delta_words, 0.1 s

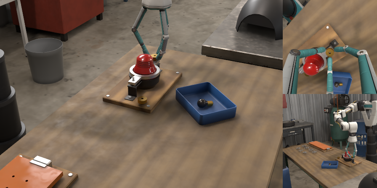R 37 494 1080, -3 100 -5, 100 2 -7, 30, tips 0 -22 199, 18 11 199, -18 11 199. Camera 577, 0 51 86, 100 1 0

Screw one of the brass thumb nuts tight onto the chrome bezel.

R down 6 near 1 ccw 14 tipleft 1 close 1t500500500i500500500m501499500
